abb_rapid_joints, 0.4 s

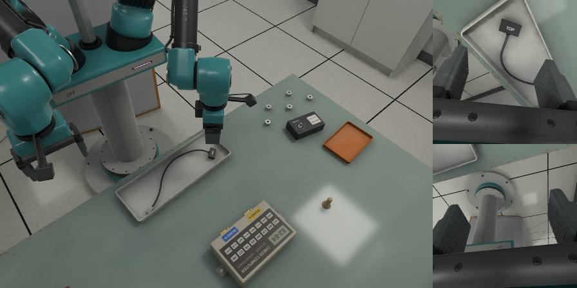R joints -7 29 97 -23 59 20, 627 -279 256, 0 0 -100, 0 -100 0, 94. L joints -17 46 98 -27 46 91, 653 103 125, 0 0 -100, 80 -60 0, 80. Camera 1106 -239 798, -47 37 -80, 59 81 3
T_ROB_R: MoveAbsJ [-6.9,29.1,97.0,-23.5,58.7,20.1], vmax, fine, tool0;
T_ROB_R: g_MoveTo 94.0;
T_ROB_L: MoveAbsJ [-17.1,45.8,97.6,-27.1,46.1,91.0], vmax, fine, tool0;
T_ROB_L: g_MoveTo 79.6;

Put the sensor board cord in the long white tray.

T_ROB_L: MoveAbsJ [-17.4,43.9,96.8,-25.8,48.9,89.5], vmax, fine, tool0;
T_ROB_L: g_MoveTo 94.0;
